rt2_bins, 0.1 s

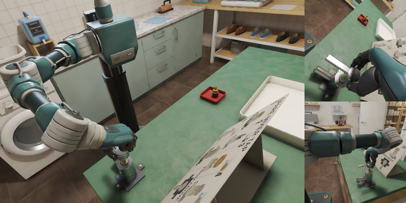R 589 -233 152, -1 -1 -100, -19 98 -1, 33, tips 15 20 125, 24 68 125, 5 68 125, -10 42 56, -22 42 51. Camera 955 -288 602, -70 36 -62, 53 84 -12

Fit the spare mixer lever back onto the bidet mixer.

0 128 127 125 128 128 128 205 128 128 128 128 128 128 128 128 128 128 129 128 128 128 128
